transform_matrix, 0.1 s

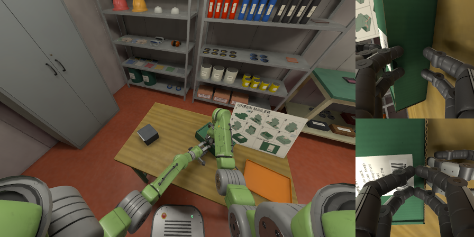R 537 -219 100, 1 0 -100, -62 78 -1, 0, tips 18 -6 145, 18 8 146, -18 4 146, -18 -8 148. L 506 -187 48, 56 -71 -42, -26 33 -91, 27, tips 19 19 146, 18 -24 148, -18 -24 149, -18 18 146. Base. Camera 112 1 817, 65 1 -76, 2 -100 0
right matrix: -0.783 -0.622 0.011 0.537 -0.622 0.783 0.002 -0.219 -0.010 -0.005 -1.000 0.100; gripper: 0.000; thumb: 0.018 -0.006 0.145; index: 0.018 0.008 0.146; middle: -0.018 0.004 0.146; ring: -0.018 -0.008 0.148
left matrix: -0.785 -0.263 0.561 0.506 -0.619 0.331 -0.712 -0.187 0.002 -0.906 -0.423 0.048; gripper: 0.027; thumb: 0.019 0.019 0.146; index: 0.018 -0.024 0.148; middle: -0.018 -0.024 0.149; ring: -0.018 0.018 0.146
base: 0.000 0.000 0.000

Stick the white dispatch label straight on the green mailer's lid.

right matrix: -0.783 -0.622 0.007 0.536 -0.622 0.783 0.003 -0.219 -0.007 -0.002 -1.000 0.105; thumb: 0.018 -0.004 0.144; index: 0.018 0.006 0.145; middle: -0.018 0.000 0.143; ring: -0.018 0.001 0.145
left matrix: -0.786 -0.263 0.560 0.505 -0.619 0.332 -0.712 -0.187 0.001 -0.906 -0.423 0.048; gripper: 0.022; index: 0.018 -0.019 0.146; ring: -0.018 0.019 0.146
